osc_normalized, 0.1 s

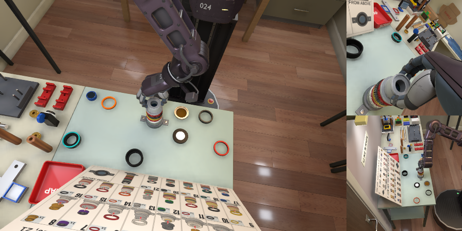R 427 -136 125, 0 0 -100, 21 -98 0, 36, tips 12 14 104, 20 62 105, 5 62 105, -9 36 47, -18 35 43. Base. Camera 712 -69 621, -46 0 -89, -16 98 8

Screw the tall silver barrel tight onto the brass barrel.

[0.000, 0.000, 0.000, 0.004, -0.003, 0.017, 0.08, -0.008, -0.033, 0.003, 0.003, 0.022, 0.003, 0.000, 0.019, 0.003, 0.000, 0.000, 0.000, 0.000, 0.000, 0.000, 0.000, 0.000, 0.000]
